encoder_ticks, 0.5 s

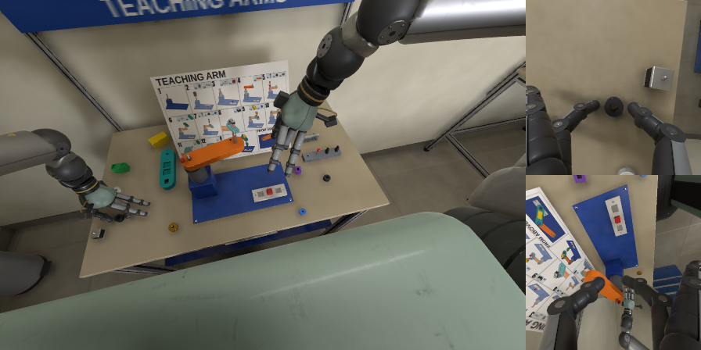R joints 130 52 -117 132 -53 20 7, 431 -119 1111, 9 40 -91, -98 21 0, 23, tips 0 -22 144, 23 101 131, 0 19 146, -23 102 129. L joints 96 54 -131 84 -70 16 29, 436 448 838, -30 0 -95, -1 100 0, 40, tips 0 30 145, 23 -101 130, 0 -28 146, -23 -101 130. Torso joints 776. Base. Camera 120 -14 1486, 49 -11 -86, -22 -98 0
3527,2644,716,3548,1445,2274,2128,23,0,-22,144,23,101,131,0,19,146,-23,102,129,3141,2661,559,3004,1251,2228,2375,40,0,30,145,23,-101,130,0,-28,146,-23,-101,130,776,0,0,2048

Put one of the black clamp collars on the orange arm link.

3527,2643,716,3548,1445,2275,2128,23,0,-21,144,23,103,128,0,19,146,-23,102,129,3141,2661,559,3003,1252,2229,2375,26,0,22,145,23,-103,129,0,-20,146,-23,-103,129,776,0,0,2048
